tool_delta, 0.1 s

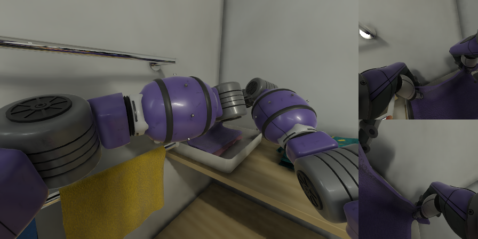R 174 163 637, 3 84 55, -59 -43 69, 0, tips 15 37 126, 24 49 125, 4 48 125, -10 43 56. L 55 164 505, 3 84 54, 59 42 -69, 0, tips 13 -37 126, 25 -48 125, 5 -50 126, -10 -43 56. Base. Head 0 15. Camera 1397, 0 26 97, 100 0 0

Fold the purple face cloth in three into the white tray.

R498488499506500498500t502526491i498493497m501491495r500500500 L502512499494500498500t504476492i496509496m500509495r500500500 B500500500 E500501
